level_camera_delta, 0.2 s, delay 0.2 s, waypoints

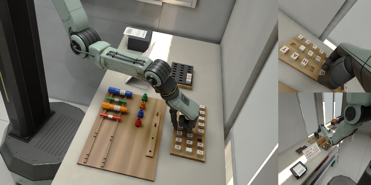R 247 767 691, 0 100 0, 97 0 -23, 9, tips 20 37 149, 21 76 150, 8 53 90, -14 49 80. Base. Camera 805, 8 67 74, 99 -11 0

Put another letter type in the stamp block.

R499501501500501500493t500505500i501495500m500500500r500500500 B500500501
